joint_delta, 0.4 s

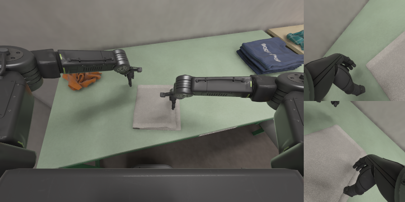R joints 76 40 -102 114 49 -72 84, 457 -105 871, -26 0 -97, 97 0 -26, 55, tips 12 5 104, 17 73 106, 3 73 105, -11 74 102, -23 75 92. L joints 89 31 -111 89 62 -56 71, 586 117 900, -17 -1 -98, -98 1 17, 56, tips 12 -5 104, 18 -74 105, 4 -74 105, -11 -74 102, -23 -76 91. Torso joints 754. Base. Head 0 57. Camera 127 3 1411, 54 0 -84, 0 -100 0

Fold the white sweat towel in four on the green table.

R500498500497502500498499t500501500i500500500m500500500r500499500l500500500 L499500500497501502498501t500500500i500500500m500501500r500500500l500500500 B476450593
